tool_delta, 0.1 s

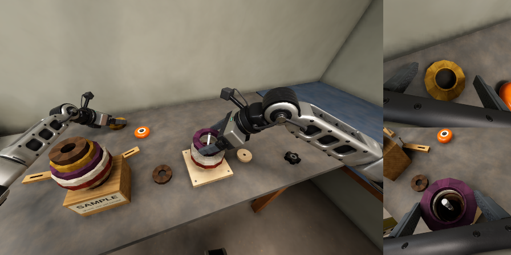R 56 313 285, -59 76 27, 42 0 91, 98. L -379 420 511, 26 68 69, 94 0 -35, 105. Base. Head -6 43. Camera 461, 0 68 73, 100 0 0

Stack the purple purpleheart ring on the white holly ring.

R485500516500500500487 L487501512499500501500 B500500500
